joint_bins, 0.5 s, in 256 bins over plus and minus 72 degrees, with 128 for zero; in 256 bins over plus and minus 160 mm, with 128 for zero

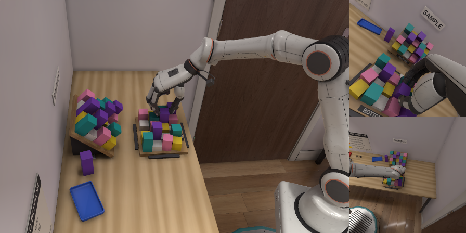R joints 37 29 91 32 55 -102, 650 -280 109, 3 0 -100, 93 37 3, 31, tips 23 39 177, 34 91 178, 9 91 178, -14 61 79, -31 60 72. Torso joints 457. Base. Camera 511 641 892, 8 -75 -66, -97 -20 12

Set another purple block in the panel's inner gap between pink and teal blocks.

128 128 128 129 127 127 64 127 121 130 128 132 129 128 132 129 128 128 128 128 128 128 128 128 128 128
